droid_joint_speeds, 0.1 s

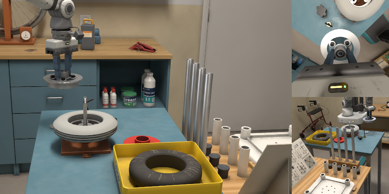R joints -46 33 82 0 65 -90, 477 432 189, 0 0 -100, -70 -72 0, 38. Torso joints 489. Base. Camera 511 -932 534, 18 94 -30, 98 -18 4

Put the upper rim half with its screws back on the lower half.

[0.40, -0.31, 0.28, 0.00, 0.02, -0.40, 0.77, 0.000, 0.000, 0.000, 0.00]
